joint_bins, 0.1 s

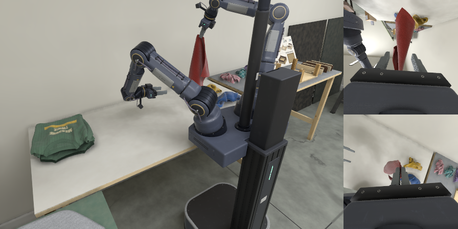R joints -19 9 25 83 -40 80 13, 454 -102 1341, 52 -2 -85, 40 -88 26, 3. L joints 25 43 -5 93 52 88 36, 458 189 1053, 0 -99 -17, 100 0 1, 61. Torso joints 592. Base. Camera -612 787 1589, 74 -46 -50, -54 -84 -3

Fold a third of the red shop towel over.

127 128 127 127 129 129 141 0 128 128 128 128 128 128 128 141 128 128 128 128
